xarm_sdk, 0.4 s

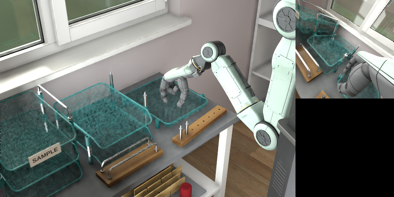R 435 223 171, -6 12 -99, 74 67 3, 23, tips 20 27 149, 20 85 150, 8 52 89, -14 48 80. Base. Camera -743 680 1032, 79 -24 -56, -31 -95 -3
arm.set_servo_cartesian([435.0, 223.0, 171.0, 178.1, -7.4, 132.6])
arm.set_gripper_position(171)
arm.move_thumb(19.6, 26.7, 148.9)
arm.move_index(20.0, 85.5, 150.1)
arm.move_middle(8.1, 52.5, 89.5)
arm.move_ring(-13.7, 48.1, 79.7)
base.move(0.0, 0.0, 0.0)

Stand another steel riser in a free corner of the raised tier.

arm.set_servo_cartesian([409.9, 182.6, 131.6, 179.7, -22.6, 133.3])
arm.set_gripper_position(170)
arm.move_thumb(19.5, 26.4, 148.9)
arm.move_index(19.9, 85.2, 150.3)
arm.move_middle(8.0, 52.6, 89.8)
arm.move_ring(-13.7, 48.1, 79.9)
base.move(-0.1, 0.0, 0.0)
